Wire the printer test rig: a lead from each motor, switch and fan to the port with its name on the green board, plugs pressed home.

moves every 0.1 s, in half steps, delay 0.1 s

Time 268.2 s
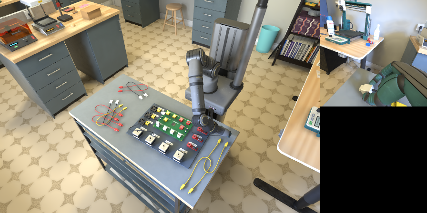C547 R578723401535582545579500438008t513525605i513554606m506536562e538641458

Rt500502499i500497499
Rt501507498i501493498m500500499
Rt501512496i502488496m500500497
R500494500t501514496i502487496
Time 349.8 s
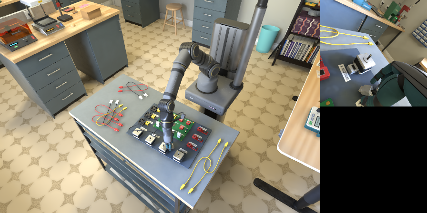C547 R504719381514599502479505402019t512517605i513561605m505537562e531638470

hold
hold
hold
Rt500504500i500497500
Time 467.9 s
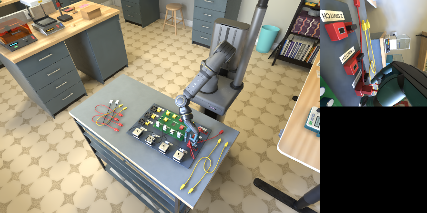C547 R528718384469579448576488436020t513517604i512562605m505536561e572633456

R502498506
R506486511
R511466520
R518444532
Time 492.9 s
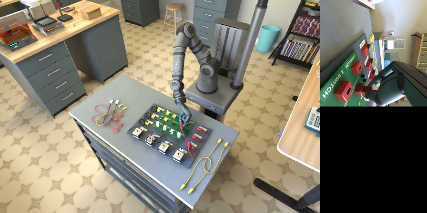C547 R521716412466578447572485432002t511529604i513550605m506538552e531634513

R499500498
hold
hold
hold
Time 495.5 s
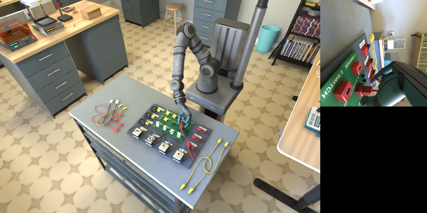C547 R521716412467578447572485432019t513517604i513562605m505537562e531633513

R519444533
R521434539500502500500e608456523
R514434540506506498500e609464521
R499444534512512493500e591476514
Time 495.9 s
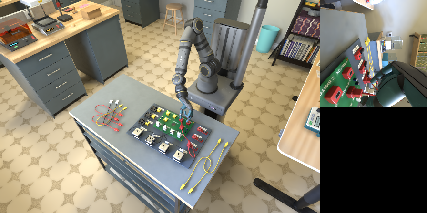C547 R524708417465577447572485432019t513517604i513562605m505537562e545627516

R479454525520520489500
R461466516523526484500
R452474510525530483500
R449480510523532481500
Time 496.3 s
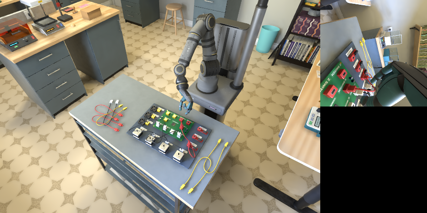C547 R521699423465584459563489423019t513517604i513562605m505537562e559623516

R446486510523532481500
R445492511523534481500
R445496511521534481500
R445498511519536482500
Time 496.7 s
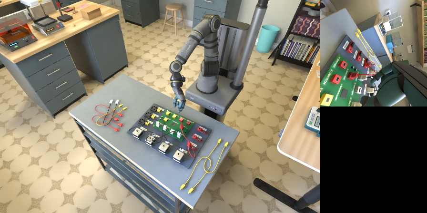C547 R512697425469593478546494411019t513517604i513562605m505537562e563620507

R445498511516536482500
R443498512517538483500
R440496512515538483500
R439498513514540486500
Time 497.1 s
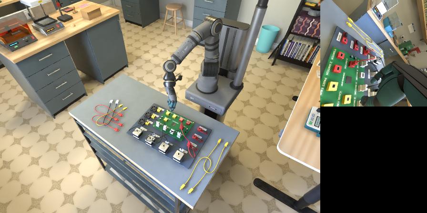C547 R503696428477597495525501403019t513517604i513562605m505537562e563619497

R439498513513540487500
R440498515512542490500
R438498516511542491500
R436498516511542494500
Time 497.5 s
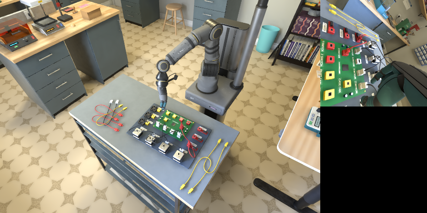C547 R493696431486599508501508400019t513517604i513562605m505537562e561620488

R436500516512542496500
R436500516512542498500
R436504516514542502500
R436508516515542506500e488524440
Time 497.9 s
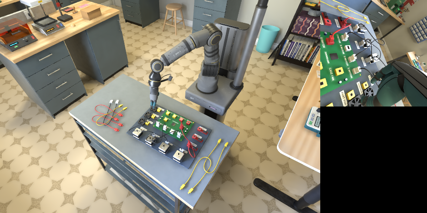C547 R482696434493598518475516404019t513517604i513562605m505537562e558623479

R436512516516542508500
R437514514517540509500
R436514516519540508500
R436514516520538509500
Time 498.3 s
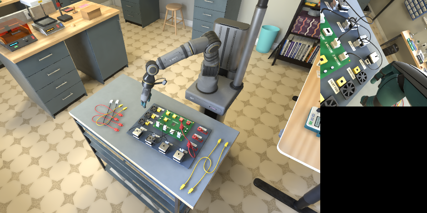C547 R471698437496596529451523416019t513517604i513562605m505537562e556627468

R436514516523538510500
R436516516525536508500e471566431
R437516514525534508500e463578432
R443514512523530507500e462578443
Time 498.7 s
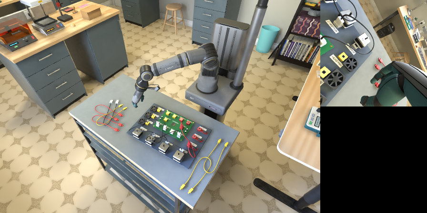C547 R459700440500591542432531434019t513517604i513562605m505537562e551637456

R456510509519524505500e468566459
R471508508512516503500e476546476
hold
hold
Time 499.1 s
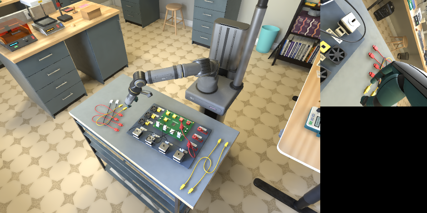C547 R451702443505585553421536450019t513517604i513562605m505537562e544650447

hold
hold
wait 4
B500497500
B500488500
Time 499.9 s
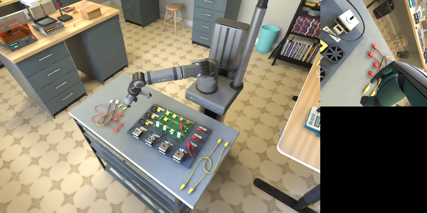C547 R451702443505585553421536450019t513517604i513562605m505537562e544650447

B500474499
R497500505 B500459499
B500447499
B500440499
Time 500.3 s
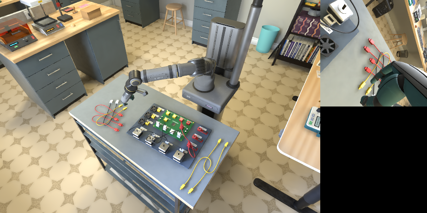C547 R444702449505585553421536450019t513517604i513562605m505537562e537650453

B500437499
B500438499
B500443499
B500452499
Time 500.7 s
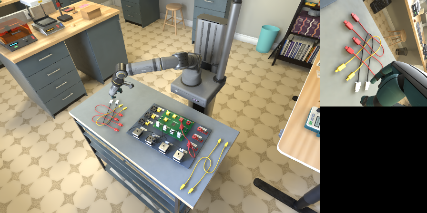C547 R424702465505585553421536451019t513517604i513562605m505537562e517650469

B500465499
B500480499
hold
hold
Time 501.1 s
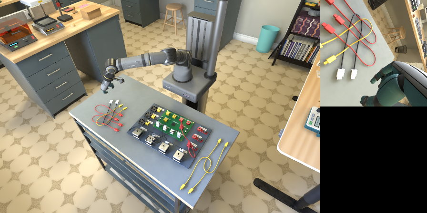C547 R411702475506585553421536451019t513517604i513562605m505537562e505650478

hold
hold
hold
R502500499495498504500
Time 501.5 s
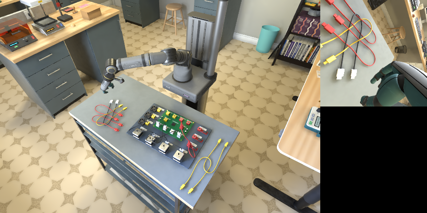C547 R412702475505585553421536451019t513517604i513562605m505537562e505650478

R503500497490496510500
R505500493482492519500
R508502491476488527500
R510504490472488533500
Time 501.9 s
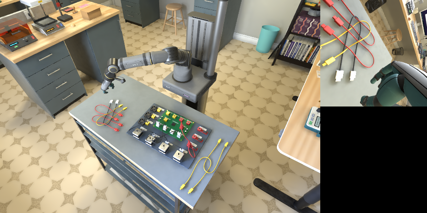C547 R412702474500587549420529447019t513517604i513562605m505537562e508647479

R511504491473488537500
R510506490477490539500
R511508488483492542500
R513510484488498543500
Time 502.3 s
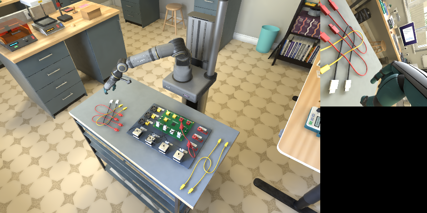C547 R413704471474591532421499438019t513517604i513562605m505537562e519636485

R513510481493502545500
R512510480500510544500
R511510478506514542500e529522466
R509512480512520534500e559568411
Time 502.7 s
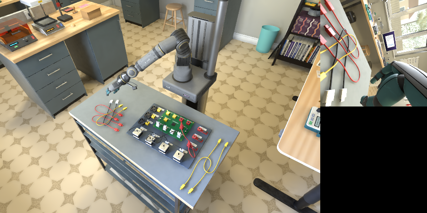C547 R415705468451582529423476441019t513517604i513562605m505537562e522632489

R507508477514522527500e569594398
R504504473516524520500e541572430
R504506473520530515500
R505510478521536506500
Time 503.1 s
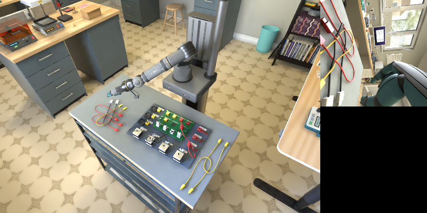C547 R416706465443571541421468447019t513517604i513562605m505537562e530644476

R505510481520542499500
R504508479518542493500
R500508482516544487500
R500508484513542484500
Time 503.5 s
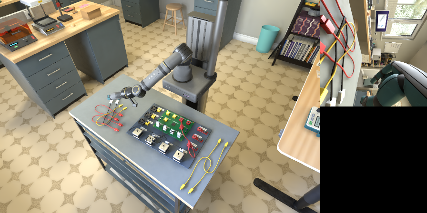C547 R417708461457564564410473466019t513517604i513562605m505537562e520646476

R499506486508542481500
R499506486502540477500
R497504487498540476500
R498506491495536475500
